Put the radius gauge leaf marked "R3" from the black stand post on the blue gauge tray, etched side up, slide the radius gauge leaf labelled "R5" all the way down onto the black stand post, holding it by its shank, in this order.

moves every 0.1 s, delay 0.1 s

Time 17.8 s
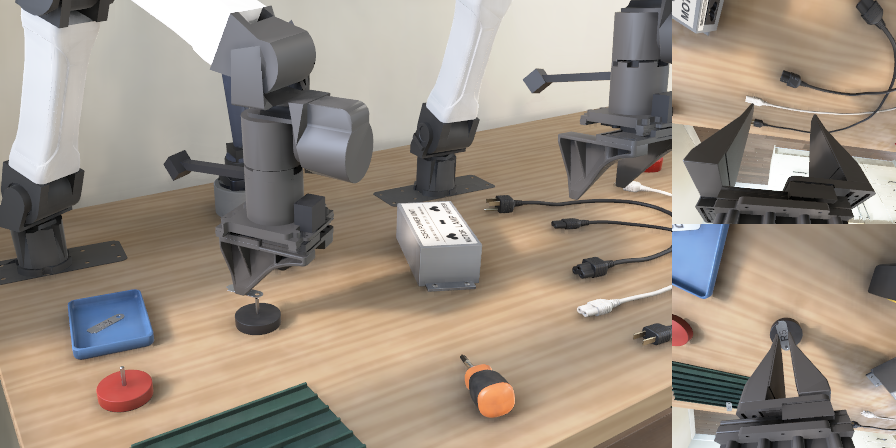C523 R472592419495599511542493590012 L576575446499600500589501545075

R499507503
R499509502502503503500
R498511502502502503500
hold
R498509502502501503500
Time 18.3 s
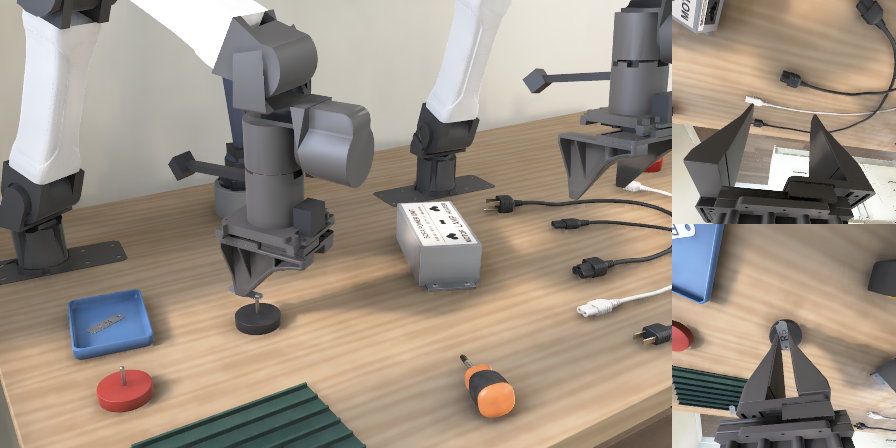C523 R472593419493599511546493589012 L576575446499600500589501545075

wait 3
R499506501
hold
hold
R501512499498501501500
R502518498495501501500
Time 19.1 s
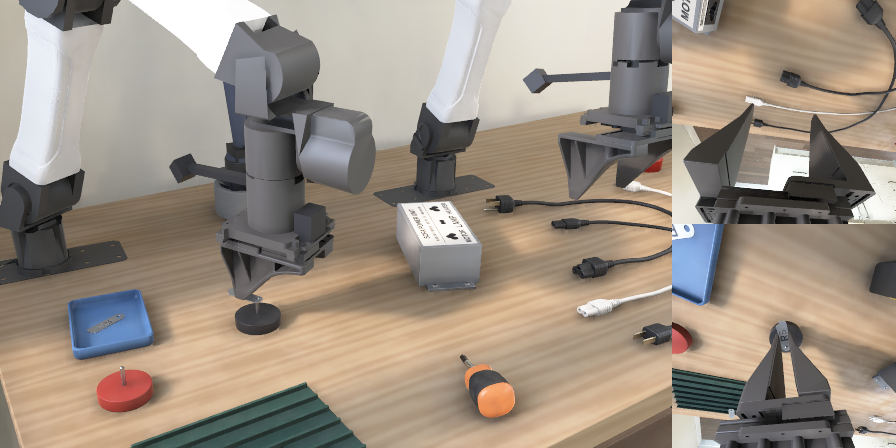C523 R472594419492599512546493589012 L576575446499600500589501545075

R501523498494500501500
R499524499494500502500
R499520500
R498514500497500503500
hold
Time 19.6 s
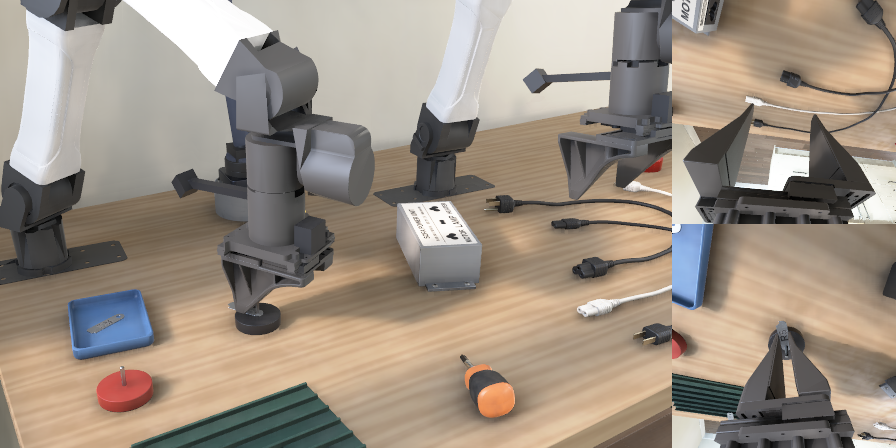C523 R472599419492599507545497589012 L576575446499600500589501545075

hold
R498509501
hold
hold
R498509501500501502510
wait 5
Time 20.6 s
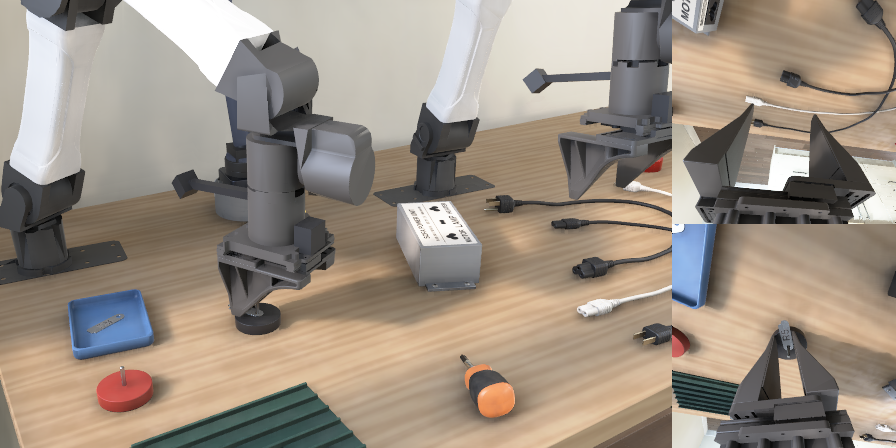C523 R472599419492599506545498589022 L576575446499600500589501545075

hold
hold
R497487506502501502528
R495465508503501502500
R498445515
R502430513504501498500
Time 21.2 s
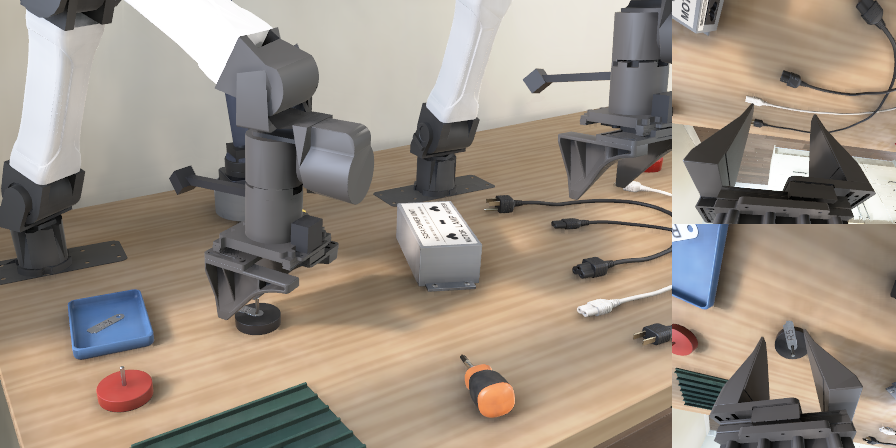C523 R470596419489599506545500589050 L576575446499600500589501545075

R505431509501501496500
R504442507500501496500
R501462507500501498500
R499479506501501499500
hold
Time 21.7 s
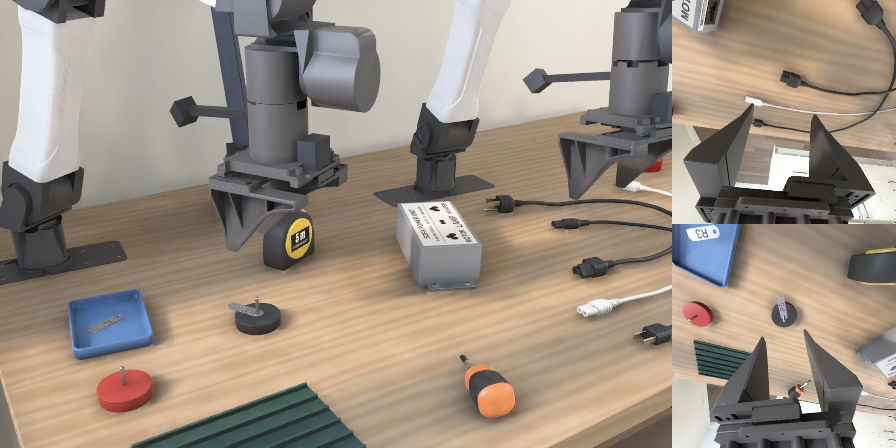C523 R474577419494600505545498589050 L576575446499600500589501545075

hold
hold
hold
hold
hold
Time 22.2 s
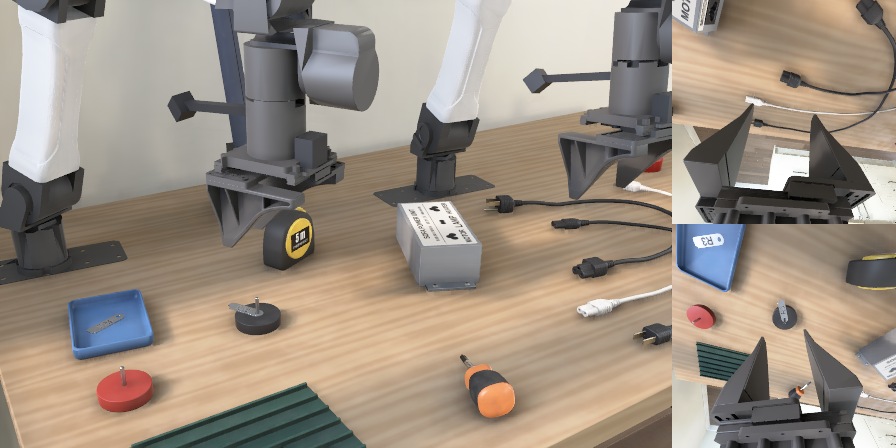C523 R473577420493600506546498589050 L576575446499600500589501545075

hold
hold
hold
hold
hold
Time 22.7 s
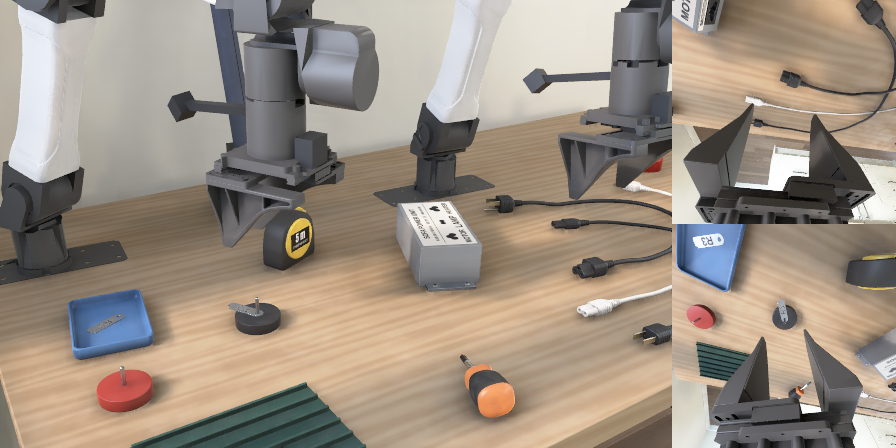C523 R473577420493600506546498589050 L576575446499600500589501545075

done
